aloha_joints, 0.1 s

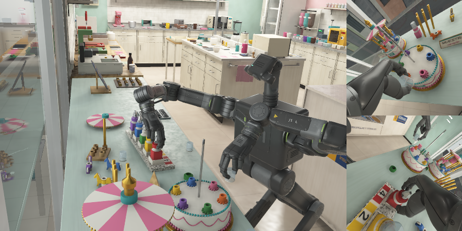R joints 109 60 -90 95 125 -76 -50, 470 -236 111, -1 0 -100, 10 100 0, 48, tips 15 15 125, 23 79 126, 6 78 125, -10 40 66, -21 39 60. L joints 136 53 -104 126 83 -82 76, 437 187 164, 0 1 -100, -100 -6 0, 26, tips 16 -27 124, 24 -67 125, 7 -68 125, -10 -43 56, -22 -41 51. Torso joints 216. Base. Camera 1181 862 724, -55 -76 -35, -82 57 5
[2.374, 0.926, -1.812, 2.193, 1.453, -1.426, 1.323, 0.27, 0.016, -0.027, 0.124, 0.024, -0.067, 0.125, 0.007, -0.068, 0.125, -0.010, -0.043, 0.056, -0.022, -0.041, 0.051, 1.903, 1.046, -1.566, 1.654, 2.184, -1.325, -0.868, 0.50, 0.015, 0.015, 0.125, 0.023, 0.079, 0.126, 0.006, 0.078, 0.125, -0.010, 0.040, 0.066, -0.021, 0.039, 0.060, 0.216, 0.000, 0.000, 0.000]

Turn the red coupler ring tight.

[2.373, 0.926, -1.812, 2.193, 1.454, -1.426, 1.323, 0.11, 0.017, -0.045, 0.119, 0.023, -0.058, 0.123, 0.006, -0.058, 0.121, -0.010, -0.043, 0.056, -0.021, -0.041, 0.051, 1.843, 0.882, -1.510, 1.434, 2.288, -1.650, -1.363, 0.50, 0.015, 0.015, 0.125, 0.023, 0.079, 0.126, 0.006, 0.078, 0.125, -0.010, 0.040, 0.066, -0.021, 0.039, 0.059, 0.216, 0.000, 0.000, 0.000]
